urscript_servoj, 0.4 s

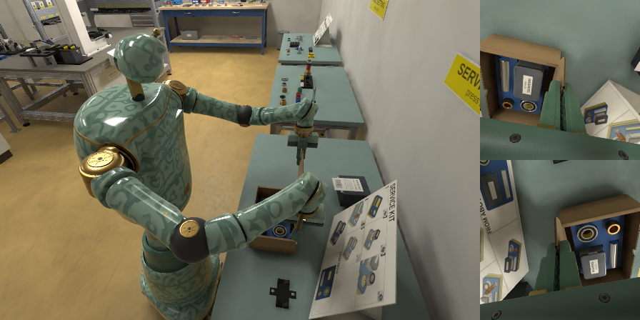R joints 90 32 -82 73 125 -102 -17, 577 -176 199, 1 21 -98, -100 2 0, 3. L joints 69 17 -39 70 111 -138 -3, 583 148 199, 0 -21 -98, 100 -2 1, 3. Torso joints 357. Base. Camera 503 -679 853, -15 77 -62, 99 17 -4
servoj([1.5711, 0.5612, -1.4352, 1.2714, 2.1735, -1.7791, -0.3043]) # right
rq_move(249) # right
servoj([1.2090, 0.2919, -0.6873, 1.2133, 1.9317, -2.4066, -0.0597]) # left
rq_move(249) # left
set_torso([0.357])
set_base([0.000, 0.000, 0.0000])

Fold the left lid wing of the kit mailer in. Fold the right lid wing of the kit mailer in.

servoj([1.5864, 0.6110, -1.4692, 1.3892, 2.1251, -1.7103, -0.0669]) # right
rq_move(245) # right
servoj([1.1815, 0.3397, -0.7194, 1.3310, 1.9217, -2.3602, 0.1652]) # left
rq_move(255) # left
set_base([0.000, 0.000, -0.0003])
